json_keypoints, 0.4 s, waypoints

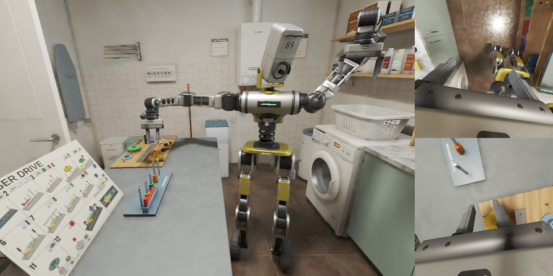R 333 -579 155, 29 8 -95, 28 -96 0, 37. L 229 332 466, 0 0 -100, 0 -100 0, 110. Base. Camera 1208 17 507, -90 -30 -32, -30 95 -3
{"right": {"points": [299.1, -589.4, 269.7, 325.6, -552.3, 155.1, 341.3, -606.7, 155.2]}, "left": {"points": [228.7, 332.1, 586.0, 229.0, 267.1, 466.0, 228.8, 397.1, 466.1]}, "base": [0.0, 0.0, 0.000]}

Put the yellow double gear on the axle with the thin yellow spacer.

{"right": {"points": [231.2, -630.8, 232.0, 257.5, -594.1, 117.3, 273.1, -648.6, 117.5]}, "left": {"points": [228.5, 332.2, 585.6, 228.8, 267.3, 465.6, 228.6, 397.3, 465.7]}, "base": [-0.1, 0.1, 0.000]}
